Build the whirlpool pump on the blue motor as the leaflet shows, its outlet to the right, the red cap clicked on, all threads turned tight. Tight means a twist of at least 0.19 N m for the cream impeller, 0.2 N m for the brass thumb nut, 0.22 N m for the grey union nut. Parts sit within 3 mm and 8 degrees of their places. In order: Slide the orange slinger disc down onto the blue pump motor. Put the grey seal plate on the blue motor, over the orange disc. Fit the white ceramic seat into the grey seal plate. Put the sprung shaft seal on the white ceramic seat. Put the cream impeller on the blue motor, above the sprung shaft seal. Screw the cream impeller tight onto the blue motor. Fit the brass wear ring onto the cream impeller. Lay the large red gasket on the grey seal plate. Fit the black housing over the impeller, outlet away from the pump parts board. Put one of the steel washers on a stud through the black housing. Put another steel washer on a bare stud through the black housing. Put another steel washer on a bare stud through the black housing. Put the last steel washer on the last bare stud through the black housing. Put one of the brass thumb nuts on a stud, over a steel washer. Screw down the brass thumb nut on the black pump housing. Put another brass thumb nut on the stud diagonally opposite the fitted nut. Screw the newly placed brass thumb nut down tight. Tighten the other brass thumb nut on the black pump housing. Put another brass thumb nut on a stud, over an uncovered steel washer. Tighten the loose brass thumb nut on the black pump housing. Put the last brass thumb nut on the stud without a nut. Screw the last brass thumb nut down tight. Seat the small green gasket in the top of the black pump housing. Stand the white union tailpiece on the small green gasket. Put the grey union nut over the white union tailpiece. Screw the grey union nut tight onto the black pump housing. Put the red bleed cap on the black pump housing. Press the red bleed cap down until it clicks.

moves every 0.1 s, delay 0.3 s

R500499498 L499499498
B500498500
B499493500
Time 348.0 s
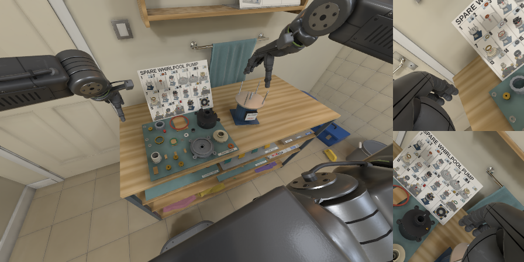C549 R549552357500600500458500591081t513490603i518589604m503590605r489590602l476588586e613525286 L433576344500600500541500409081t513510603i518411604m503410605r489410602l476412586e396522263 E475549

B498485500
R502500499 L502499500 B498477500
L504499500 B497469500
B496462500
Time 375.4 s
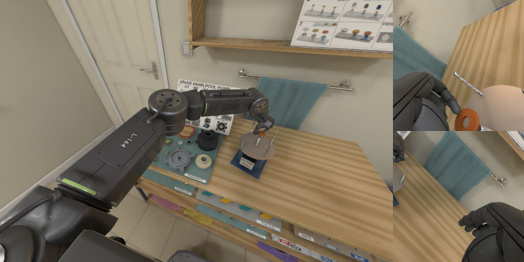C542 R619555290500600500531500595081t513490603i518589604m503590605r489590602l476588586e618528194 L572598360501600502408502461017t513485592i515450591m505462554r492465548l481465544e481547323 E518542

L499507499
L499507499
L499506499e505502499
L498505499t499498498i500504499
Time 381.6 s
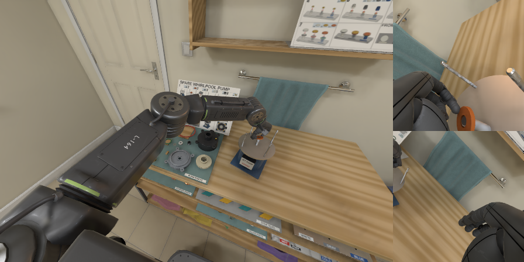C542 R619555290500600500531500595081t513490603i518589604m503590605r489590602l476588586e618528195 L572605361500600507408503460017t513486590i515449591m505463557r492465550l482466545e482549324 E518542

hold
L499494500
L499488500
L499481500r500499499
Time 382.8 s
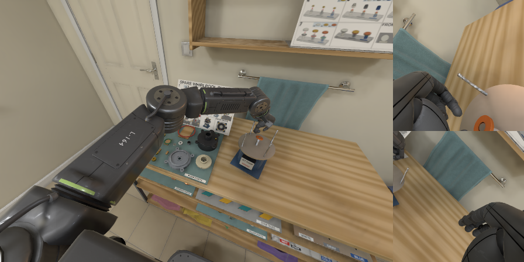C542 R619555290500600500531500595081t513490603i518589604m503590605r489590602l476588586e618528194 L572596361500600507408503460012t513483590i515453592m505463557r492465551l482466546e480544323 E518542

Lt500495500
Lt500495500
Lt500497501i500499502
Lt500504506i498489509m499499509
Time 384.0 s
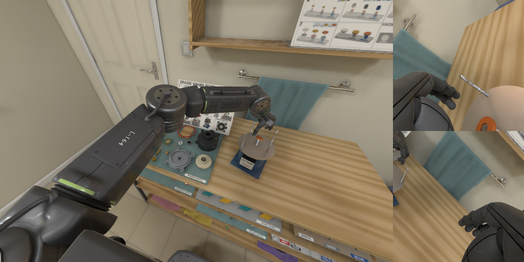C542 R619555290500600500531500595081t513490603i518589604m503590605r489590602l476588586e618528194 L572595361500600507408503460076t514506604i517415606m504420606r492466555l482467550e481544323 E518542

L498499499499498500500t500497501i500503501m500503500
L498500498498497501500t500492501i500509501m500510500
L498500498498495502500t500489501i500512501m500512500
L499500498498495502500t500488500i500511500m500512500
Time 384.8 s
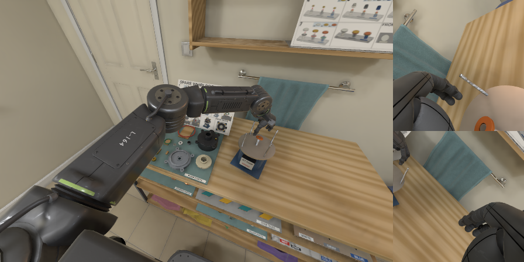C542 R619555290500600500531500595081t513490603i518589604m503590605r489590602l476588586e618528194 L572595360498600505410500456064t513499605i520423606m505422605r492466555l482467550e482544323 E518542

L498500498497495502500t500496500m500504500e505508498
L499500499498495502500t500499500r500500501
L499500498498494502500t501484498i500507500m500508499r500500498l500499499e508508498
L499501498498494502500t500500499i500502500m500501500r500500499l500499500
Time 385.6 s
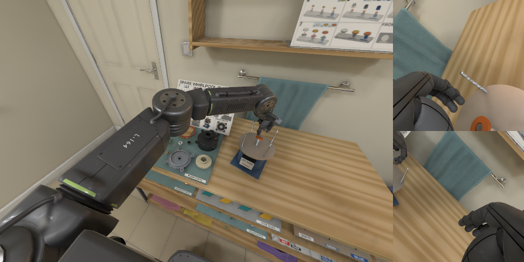C542 R619555290500600500531500595081t513490603i518589604m503590605r489590602l476588586e618528194 L572596360493600499416494446035t513482604i520433606m505435605r492466555l482467550e484546322 E518542

L499501498498495503500
L498500498498494502500
L498500498498494502500
L498500498498494502500
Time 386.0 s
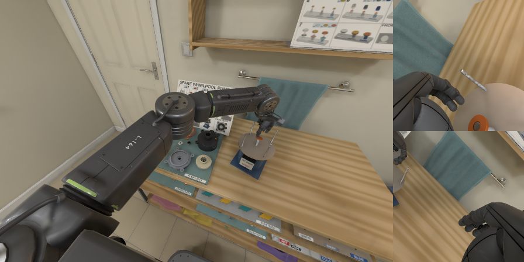C542 R619556290500600500531500595081t513490603i518589604m503590605r489590602l476588586e618528194 L572597359491599496419490442046t513490605i520431605m505432605r492466555l482467550e486548321 E518542

L498500498498494503500
L499500498498495503500
L499500498498495503500
L499500498498495502500
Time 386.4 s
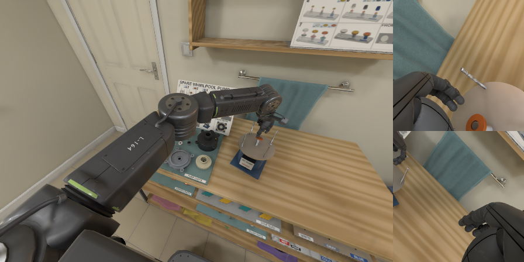C542 R619556290500600500531500595081t513490603i518589604m503590605r489590602l476588586e618528194 L572597359489599493423487437046t513490605i520431605m505432605r492466555l482467550e488548320 E518542

hold
hold
hold
hold
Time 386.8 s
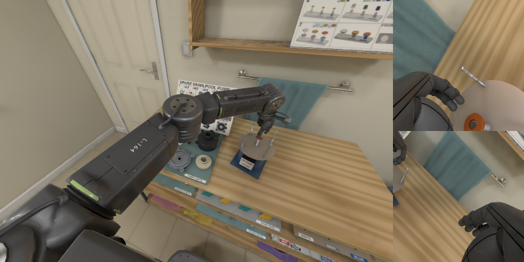C542 R619556290500600500531500595081t513490603i518589604m503590605r489590602l476588586e618528194 L572597359486599490428483433046t513490605i520431605m505432605r492466555l482467550e491548318 E518542

L498500499501499500500
L498501498502498499500e498507502
L497502498503497498500
L497503498503497497500
L497502499503497496500
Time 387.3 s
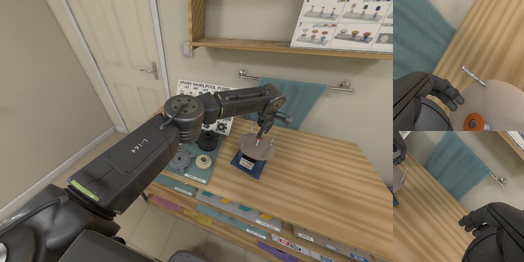C542 R619556290500600500531500595081t513490603i518589604m503590605r489590602l476588586e618528194 L572597359486598489429482432046t513490605i520431605m505432605r492466555l482467550e491548318 E518542

L497503499503497496500
L498503499503497497500e493506503
L498503499502497497500
L498502499502497497500
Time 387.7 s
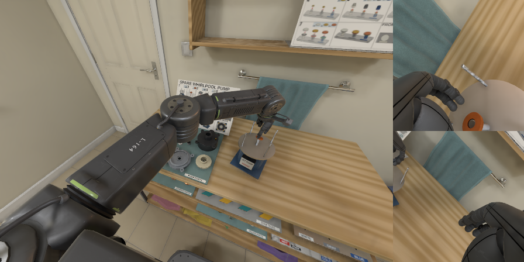C542 R619555290500600500531500595081t513490603i518589604m503590605r489590602l476588586e618528194 L571598358488599492431486429046t513490605i520431605m505432605r492466555l482467550e489549320 E518542

L497502499503496497500e496508504
L497502499503496497500
L497502499503496497500
L498503498503497496500
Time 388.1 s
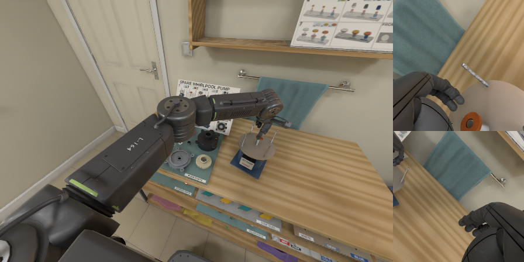C542 R619555290500600500531500595081t513490603i518589604m503590605r489590602l476588586e618528194 L571599358492599494433490427046t513490605i520431605m505432605r492466555l482467550e487550321 E518542

L498503499503497496500
L498505499502497496500
L497507499502497497500
L498509499502497498500
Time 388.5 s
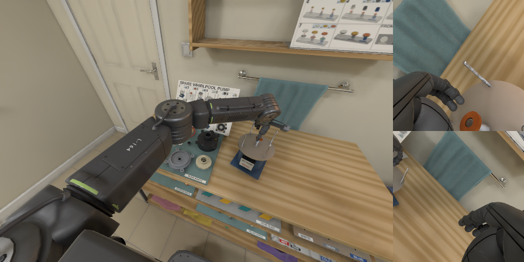C542 R619556290500600500531500595081t513490603i518589604m503590605r489590602l476588586e618528194 L571601359495600497436495424046t513490605i520431605m505432605r492466555l482467550e484553322 E518542

L498510498
hold
L499504499
hold
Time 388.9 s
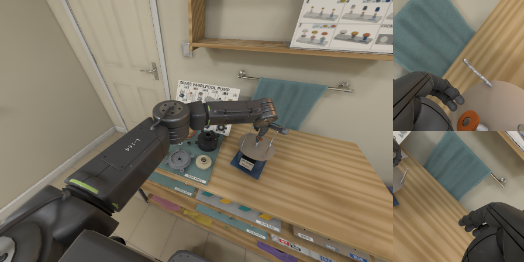C542 R619556290500600500531500595081t513490603i518589604m503590605r489590602l476588586e618528194 L571603359499600499438499422046t513490605i520431605m505432605r492466555l482467550e483554323 E518542

hold
hold
L498499499t500496500i500503500m500503500
Lt500494500i500505500m500505500
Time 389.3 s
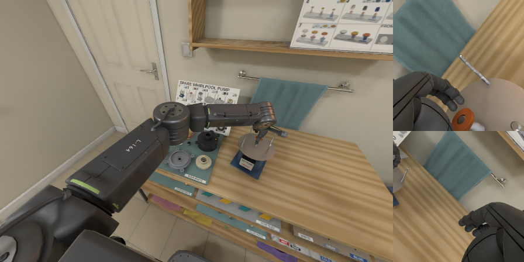C542 R619556290500600500531500595081t513490603i518589604m503590605r489590602l476588586e618528194 L571605358499600500439500421046t513490605i520431605m505432605r492466555l482467550e483555323 E518542

Lt500494500
Lt500495500i500505500m500505500
Lt500496500i500505500m500505500
Lt500496500i500505500
Lt500496500i500505500m500505500
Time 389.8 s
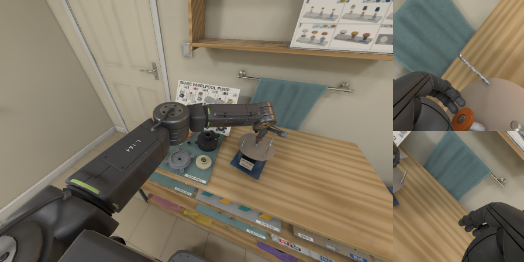C542 R619556290500600500531500595081t513490603i518589604m503590605r489590602l476588586e618528194 L571605358499600500439500421036t513485605i520436605m505436605r492466555l482467550e483555323 E518542

Lt500495500i500505500m500505500
Lt500495500i500506500
Lt500495500i500501500m501500500
Lt500496499i500503499m500502499
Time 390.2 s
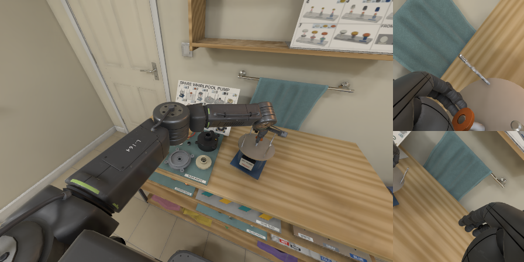C542 R619556290500600500531500595081t513490603i518589604m503590605r489590602l476588586e618528194 L571605358499600500439500421027t513480605i520441606m505442605r492466555l482467550e482555323 E518542

Lt500493498i499504499m500504499r500500498l500500498
hold
Lt500493498i499507498m500506498r500500497l501500498
Ll501500498
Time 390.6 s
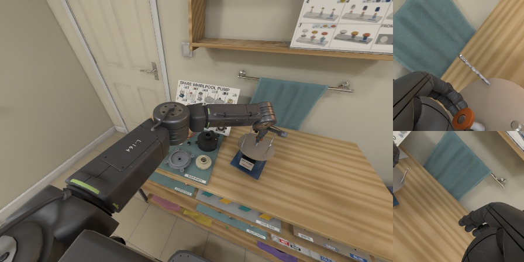C542 R619556290500600500531500595081t513490603i518589604m503590605r489590602l476588586e618528194 L571605358499600500439500421023t513478605i520442606m505442605r492466555l482467550e482555323 E518542

Lr500500498
Lr500500498l500500498
hold
Lt501494499r500500498l500500498
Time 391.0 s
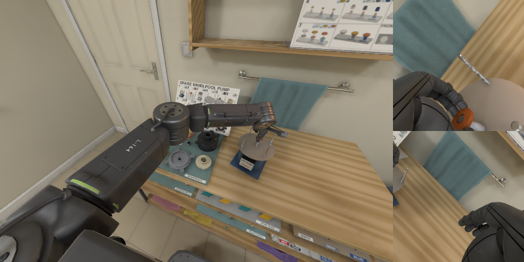C542 R619556290500600500531500595081t513490603i518589604m503590605r489590602l476588586e618528194 L571605358499600500439500421021t513477604i520443605m505444605r492466553l482467548e482555323 E518542

L498499499500500499500
L498499499502500498500
L498499499504500496500r500499499l500499499
L497499498507500493500
L497499498509500491500
L497500498510500490500
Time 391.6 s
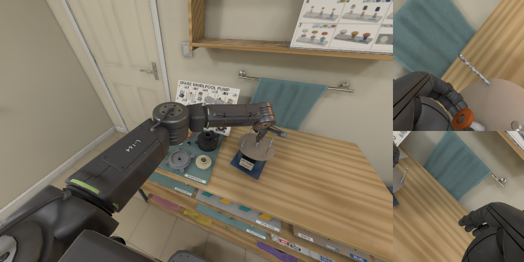C542 R619556290500600500531500595081t513490603i518589604m503590605r489590602l476588586e618528194 L571605358500600501439501421021t513477604i520444605m505444605r492466550l482467545e482555323 E518542

L497500498511500489500i500505499r500499499
L497500498511500489500
L497500498511500489500
L498500498510500489500
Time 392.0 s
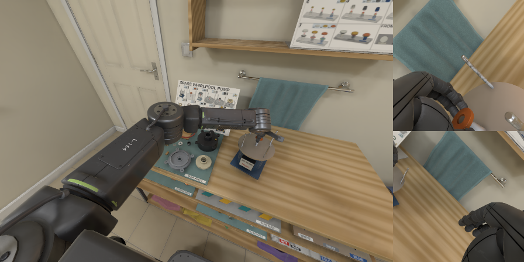C542 R619556290500600500531500595081t513490603i518589604m503590605r489590602l476588586e618528194 L571605359509599510439513422021t513477604i520444605m505444605r492465549l482466544e478556325 E518542

L498500498509501491500
L498500498506501493500
hold
hold
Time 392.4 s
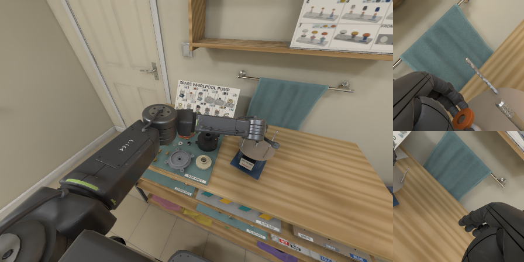C542 R619556290500600500531500595081t513490603i518589604m503590605r489590602l476588586e618528194 L571605359520596521442529424020t513477604i521444605m505444605r492465548l482466544e473559326 E518542

hold
hold
hold
hold
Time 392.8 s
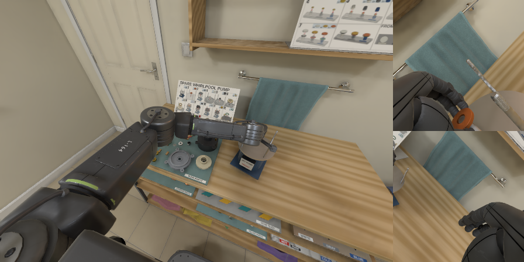C542 R619556290500600500531500595081t513490603i518589604m503590605r489590602l476588586e618528194 L571605359524594525443535426020t513477604i521444605m505444605r492465548l482466544e471561327 E518542

L499501500
hold
L499502499
L499503499
L499504499
L499505499e502501499
L498506500e502500499
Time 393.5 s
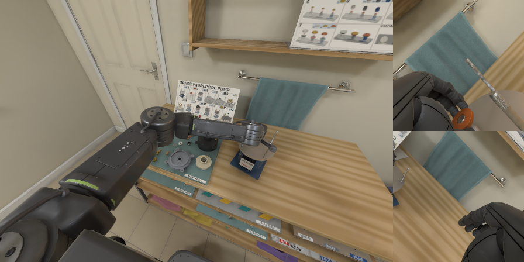C542 R619556290500600500531500595081t513490603i518589604m503590605r489590602l476588586e618528194 L571606359524594525443535426020t513477604i521444605m505444605r492465548l482466544e471561327 E518542

L498506500
L498506499
L499506499
L499506499
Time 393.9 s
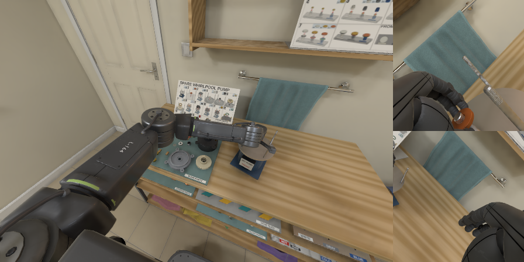C542 R619556290500600500531500595081t513490603i518589604m503590605r489590602l476588586e618529194 L571608359525594525443535426020t513477604i521444605m505444605r492465548l482466544e472562327 E518542

L499506499
L499506499
L499505499
L498504499
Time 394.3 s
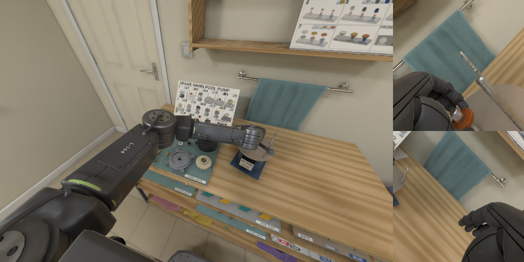C542 R619557290500600500531500595081t513490603i518589604m503590605r489590602l476588586e618529194 L571610359524594525443535426020t513477604i521444605m505444605r492465548l482466544e472563326 E518542

hold
L498502500
hold
hold
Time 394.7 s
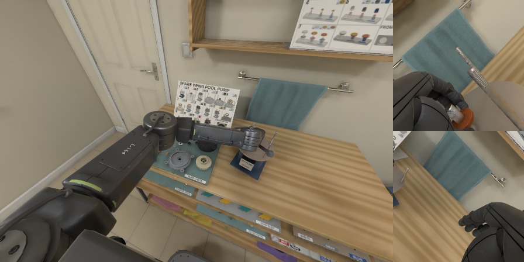C542 R619557290500600500531500595081t513490603i518589604m503590605r489590602l476588586e618529194 L571612359524594525443535426020t513477604i521444605m505444605r492465548l482466544e472564326 E518542

L499500499
hold
hold
Lt500497499i499502499m500502499
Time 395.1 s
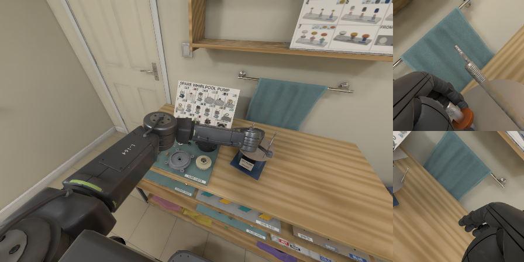C542 R619557290500600500531500595081t513490603i518589604m503590605r489590602l476588586e618529194 L571613359524594525443535426020t513477604i521444605m505444605r492465548l482466544e472565326 E518542

Lt500501500i500501500m500501500
Li500499500m500499500
Lt500502500i500498500m500498500
Lt500503501i500498500m500498500
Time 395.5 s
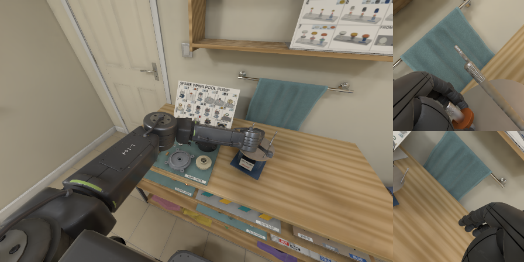C542 R619557290500600500531500595081t513490603i518589604m503590605r489590602l476588586e618529194 L571613359524594525443535426020t513477604i520444605m505444605r492465548l482466544e472565326 E518542

Lt500504500i500497500m500497500
Lt500509500i500494500m500494500r500501502l500500501
Lt500511500m500494500r500502503l500500503
Lt499512501r500501505l500501503
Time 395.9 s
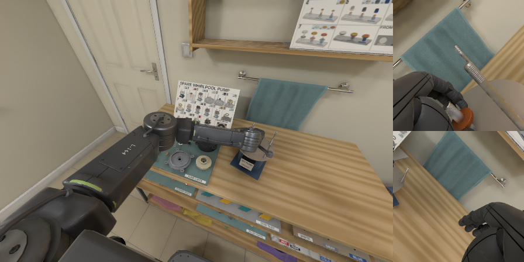C542 R619557290500600500531500595081t513490603i518589604m503590605r489590602l476588586e618529194 L571613359524594525443535426024t513478604i521442605m505442605r492465548l482466544e472565326 E518542

Lt499511501l500500503
Lt499511501r500500503
Lt499511501i499500500l500500501
Lr500500502l500500501
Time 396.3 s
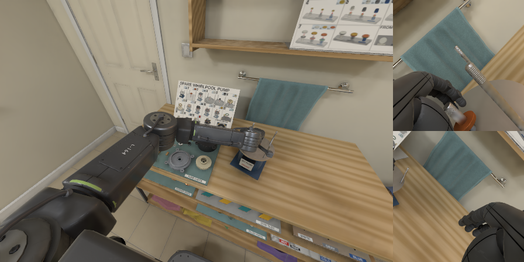C542 R619557290500600500531500595081t513490603i518589604m503590605r489590602l476588586e618529194 L571613359524594525443535426034t513482604i521436605m505436605r492466551l482466547e472565326 E518542

Lt499511501l501501502
hold
Lt498511500
L499498499
L499490499t498512500
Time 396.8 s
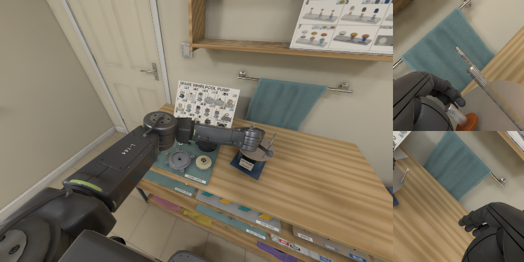C542 R619557290500600500531500595081t513490603i518589604m503590605r489590602l476588586e618529194 L571612359525594525443535426037t513484604i520436605m506435605r492466555l482467550e472565326 E518542

L498480499
L498472499
L498473499t501494500
L499480499t501491500
L499490499t501491500
